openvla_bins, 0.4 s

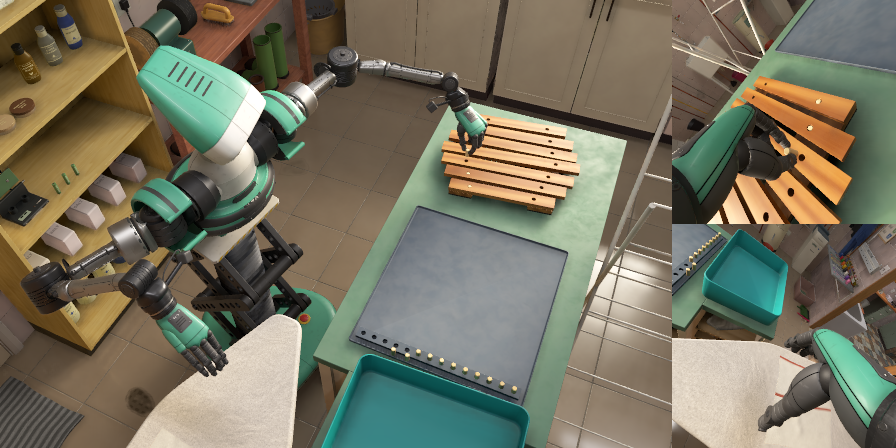R -287 268 1328, 6 63 77, 79 44 -42, 96, tips 15 -12 123, 21 106 124, 4 106 125, -12 107 122, -28 104 102. L 414 -235 1931, 6 65 76, -66 -54 52, 1, tips 16 -36 125, 16 -59 125, 7 -44 71, -10 -40 63, -22 -40 57. Base. Camera 1449, -6 -63 -77

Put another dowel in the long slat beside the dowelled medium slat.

128 128 128 128 128 128 255 128 128 128 128 128 128 128 128 128 128 128 128 128 128 128 130 136 138 135 126 131 0 128 128 128 128 128 128 128 128 128 128 128 128 128 128 128 128 128 128
